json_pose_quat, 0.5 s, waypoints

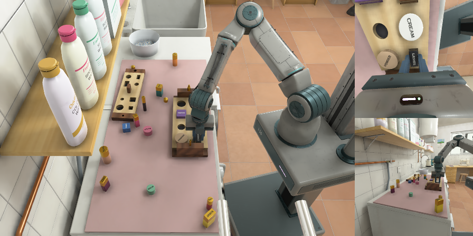R 425 -118 56, 0 -1 -100, -97 25 0, 21. Base. Camera 692 601 1038, -16 -65 -75, -97 25 -1
{"arm": {"position": [0.425, -0.118, 0.056], "rotation": [0.000, 0.611, -0.792, 0.003], "gripper": 0.021}, "base": [0.000, 0.000, 0.000]}

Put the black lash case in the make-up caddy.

{"arm": {"gripper": 0.059}}
